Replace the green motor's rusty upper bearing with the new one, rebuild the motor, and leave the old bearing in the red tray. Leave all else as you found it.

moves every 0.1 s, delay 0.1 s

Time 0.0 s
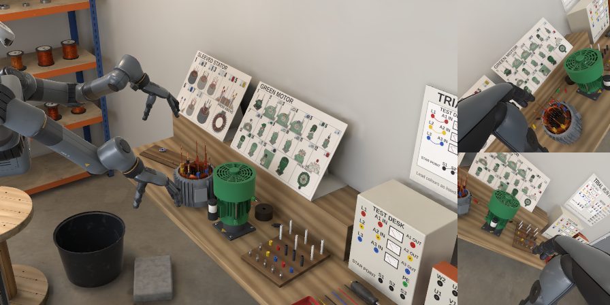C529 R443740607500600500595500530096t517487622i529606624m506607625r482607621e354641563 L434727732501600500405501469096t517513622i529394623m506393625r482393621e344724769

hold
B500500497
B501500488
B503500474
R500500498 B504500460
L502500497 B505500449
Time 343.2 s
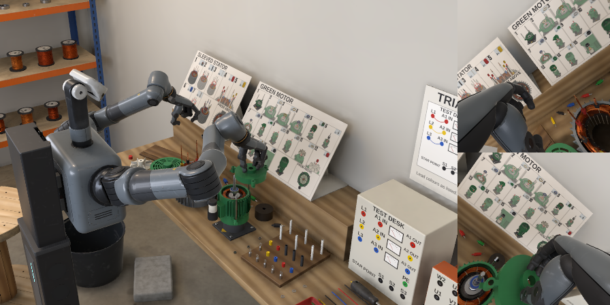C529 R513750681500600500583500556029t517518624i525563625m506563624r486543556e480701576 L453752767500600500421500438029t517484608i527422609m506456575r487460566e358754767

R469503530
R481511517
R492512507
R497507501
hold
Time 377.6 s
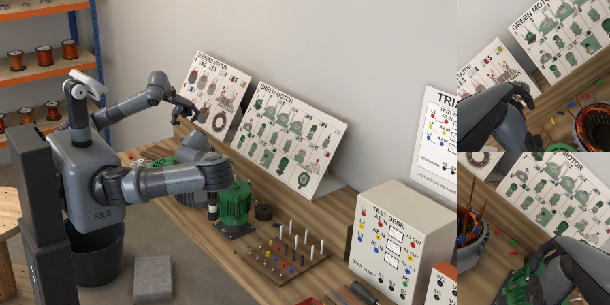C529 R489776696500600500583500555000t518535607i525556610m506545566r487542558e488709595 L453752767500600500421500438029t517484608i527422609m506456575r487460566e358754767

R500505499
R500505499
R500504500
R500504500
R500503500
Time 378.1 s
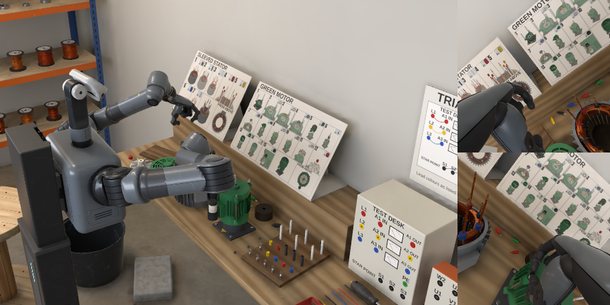C529 R489778696500600500583500555000t518535607i525556610m506545566r487542558e489710595 L453752767500600500421500438029t517484608i527422609m506456575r487460566e358754767

R500502500
hold
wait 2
Rt500502499i500498499
Rt499500500i500499500
Rt500499500i500501500
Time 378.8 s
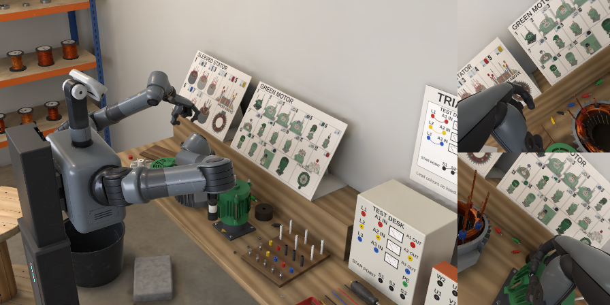C529 R489779696500600500583500555000t518535607i525556610m506545566r487542558e489711595 L452752767500600500421500438029t517484608i527422609m506456575r487460566e358754767

Rt500498500i500502500
Rt500497500i500503500
Rt500496500i500506500m500499504r500499504
Rm500499507r500499505
Rm500499507r500499506
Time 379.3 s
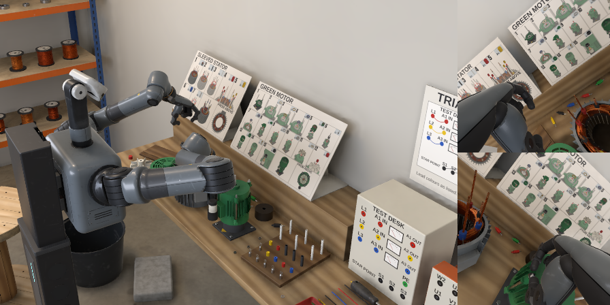C529 R489779696500600500583500555004t517531607i525560610m506544568r487541560e489711595 L452752767500600500421500438029t517484608i527422609m506456575r487460566e358754767

Ri500501499m500500505r500499505
Rm500500503
R500498500
R500495500r500500501
R500493500
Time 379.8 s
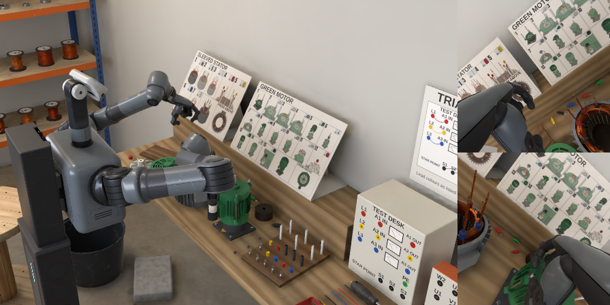C529 R489778696500600500583500555007t517530607i525562609m506544574r487540566e489710595 L453752767500600500421500438029t517484608i527422609m506456575r487460566e358754767

R500492500e498493500
R500492500
R500493499
R500494500
R500497500
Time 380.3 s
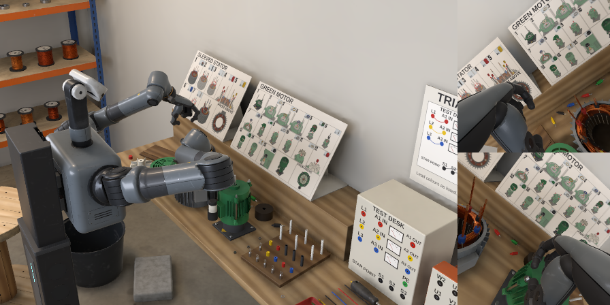C529 R489774696500600500583500555007t517530608i525562609m506544575r487540567e488708594 L452752767500600500421500438029t517484608i527422609m506456575r487460566e358754767

hold
hold
R514486490500503500500t500499500i500501500
R529471480500505500500
R535465476500505500500
